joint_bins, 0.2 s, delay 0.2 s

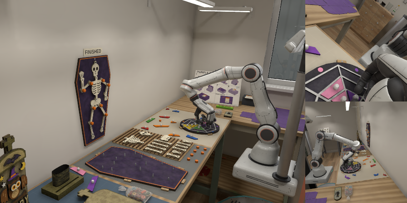R joints -2 17 99 -52 124 125, 464 -36 16, 0 -1 -100, -96 -27 0, 4, tips 25 48 154, 25 86 157, 9 61 105, -14 57 93, -30 56 84. Torso joints 306. Base. Camera -127 1537 641, 52 -81 -28, -83 -56 5

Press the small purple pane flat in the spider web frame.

128 128 128 128 128 128 3 128 129 128 128 127 128 128 128 126 128 128 126 128 128 127 128 128 128 128
